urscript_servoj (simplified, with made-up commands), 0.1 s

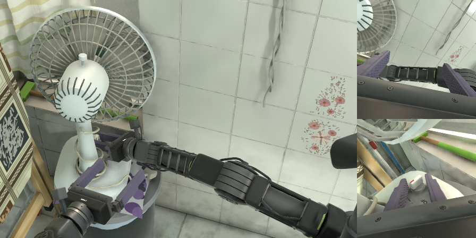R joints -37 85 -47 59 161 19 58, 842 73 474, 87 31 -38, 26 -95 -18, 38. L joints 97 4 70 114 66 79 73, 486 192 788, 41 -91 -7, -88 -41 25, 110. Torso joints 137. Camera -283 593 1928, 54 -40 -74, -58 -81 2
right: servoj([-0.6457, 1.4918, -0.8143, 1.0272, 2.8046, 0.3355, 1.0169])
right: rq_move(168)
left: servoj([1.6851, 0.0767, 1.2255, 1.9892, 1.1492, 1.3824, 1.2661])
left: rq_move(0)
set_torso([0.137])

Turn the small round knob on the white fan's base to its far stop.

right: servoj([-0.5660, 1.4758, -0.7788, 1.0112, 2.5926, 0.4845, 1.1097])
left: servoj([1.6861, 0.0743, 1.2258, 1.9885, 1.1508, 1.3844, 1.2670])
